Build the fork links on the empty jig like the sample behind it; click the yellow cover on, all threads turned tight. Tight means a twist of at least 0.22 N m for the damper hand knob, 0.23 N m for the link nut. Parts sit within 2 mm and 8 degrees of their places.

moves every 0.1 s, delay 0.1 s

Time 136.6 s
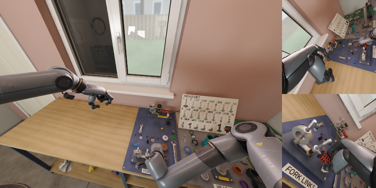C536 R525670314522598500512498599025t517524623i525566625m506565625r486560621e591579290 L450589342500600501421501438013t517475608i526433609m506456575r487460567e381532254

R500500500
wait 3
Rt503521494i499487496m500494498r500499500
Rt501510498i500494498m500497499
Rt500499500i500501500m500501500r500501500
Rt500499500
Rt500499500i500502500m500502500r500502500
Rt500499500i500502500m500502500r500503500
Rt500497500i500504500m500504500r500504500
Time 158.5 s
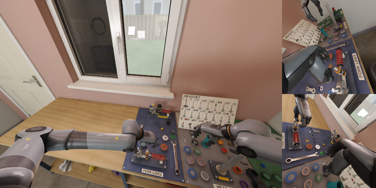C536 R582630319499600501447499585039t517519624i526574625m506575625r485574621e625538227 L513654323499600494404497471013t517474608i526434609m506456574r487460567e405591297

L521513528489488498500e526508514
L520522527488487497500
L518529523488487497500
L514537518489487496500
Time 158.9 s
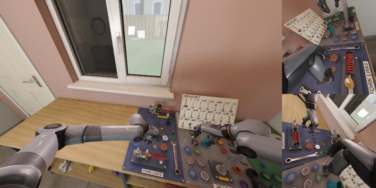C536 R582630319499600501447499585039t517519624i526574625m506575625r485574621e624538226 L521660332504598479410494457013t517474608i526434609m506456574r487460567e413594301

L511543515490488496500
L506545509494492497500
L502541504498496499500
L500532501
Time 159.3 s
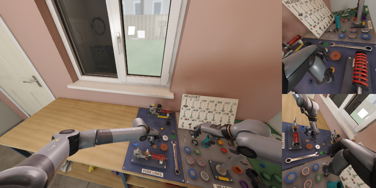C536 R582630319499600501447499585039t517519624i526574625m506575625r485574621e624538226 L526680337512594468417491445013t517474608i526434609m506456574r487460567e425605299

L500522500
L499512499
hold
hold
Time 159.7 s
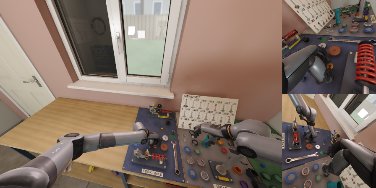C536 R582630319499600501447499585039t517519624i526574625m506575625r485574621e624538226 L526686337512594468417492445013t517474608i526434609m506456574r487460567e427607298

L500500500
hold
L500503500500500499500
L500506499
L500506499
L500504499
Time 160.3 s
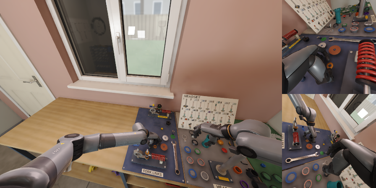C536 R582630319499600501447499585039t517519624i526574625m506575625r485574621e625538226 L525687337512594468417492445013t517474608i526434609m506456574r487460567e427608298

L500502500
L500501500
Lt500495500i499504500
hold
Li500504500
